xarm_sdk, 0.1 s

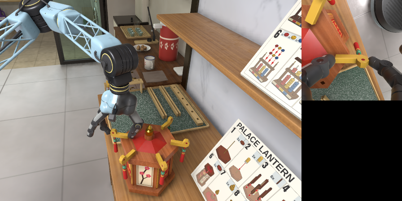R 517 -325 996, -2 5 -100, -59 81 5, 61, tips 0 -43 175, 30 96 176, 0 41 178, -30 95 176. Base. Camera 174 -806 1533, 59 57 -57, 71 -70 3
arm.set_servo_cartesian([516.5, -324.6, 996.0, 176.9, 0.5, -143.9])
arm.set_gripper_position(338)
arm.move_thumb(0.0, -43.1, 175.3)
arm.move_index(30.3, 95.5, 175.8)
arm.move_middle(0.0, 40.8, 178.1)
arm.move_ring(-30.3, 94.7, 176.1)
base.move(0.0, 0.0, 0.0)

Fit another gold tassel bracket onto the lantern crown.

arm.set_servo_cartesian([516.6, -324.5, 995.9, 176.8, 0.5, -143.9])
arm.set_gripper_position(380)
arm.move_thumb(0.0, -49.1, 175.2)
arm.move_index(30.3, 97.5, 174.8)
arm.move_middle(0.0, 44.8, 177.1)
arm.move_ring(-30.3, 96.7, 175.2)
